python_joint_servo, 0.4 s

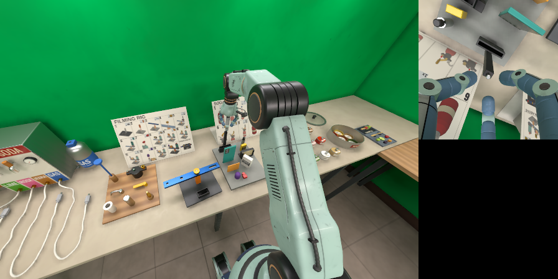R joints 11 38 64 2 70 -101, 595 -112 1007, -1 0 -100, 0 100 0, 33, tips 0 -25 147, 21 12 147, -22 13 147. Torso joints 269. Base. Head -19 46. Camera 49 184 1520, 66 -23 -72, -32 -95 0
arm.servo_j([0.185, 0.670, 1.119, 0.027, 1.220, -1.762])
arm.gripper.move(0.033)
arm.move_thumb(0.000, -0.025, 0.147)
arm.move_index(0.021, 0.012, 0.147)
arm.move_middle(-0.022, 0.013, 0.147)
torso.move(0.269)
base.move(0.000, 0.000, 0.000)
head.move(-0.329, 0.798)

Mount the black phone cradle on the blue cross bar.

arm.servo_j([0.176, 0.715, 1.134, 0.026, 1.161, -1.763])
arm.gripper.move(0.034)
arm.move_index(0.022, 0.012, 0.147)
